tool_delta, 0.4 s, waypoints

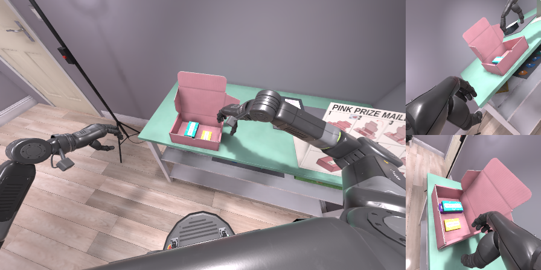R 103 439 394, -3 100 6, -53 -7 85, 67, tips 15 6 125, 21 88 126, 4 88 126, -13 88 121, -28 90 109. L -357 459 320, 18 94 29, -50 34 -80, 34, tips 15 -22 124, 21 -71 125, 4 -72 125, -12 -72 121, -28 -74 110. Base. Head -10 50. Camera 1389, 0 79 62, 100 -1 0

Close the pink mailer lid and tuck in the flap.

R500500500500500500499t500501500i500500500m500500500r500499500l500501500 L500500500500499500499t500500500i500500500m500501500r500500500l500500500 B500501490
